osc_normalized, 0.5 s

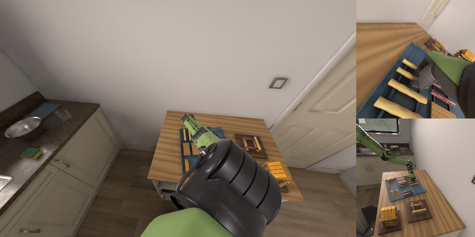R 311 -621 23, -5 -3 -100, -76 -65 6, 3, tips 15 33 125, 16 60 126, 7 44 69, -10 41 61. Base. Head -52 46. Camera 99 -64 798, 43 -55 -72, -79 -61 0

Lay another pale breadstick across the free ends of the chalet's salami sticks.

[0.001, 0.009, 0.116, -0.016, 0.045, 0.001, 1.00, 0.000, 0.000, 0.000, 0.000, 0.000, 0.000, 0.000, 0.007, -0.010, 0.000, 0.006, -0.006, 0.000, 0.000, 0.000, 0.000, 0.000]
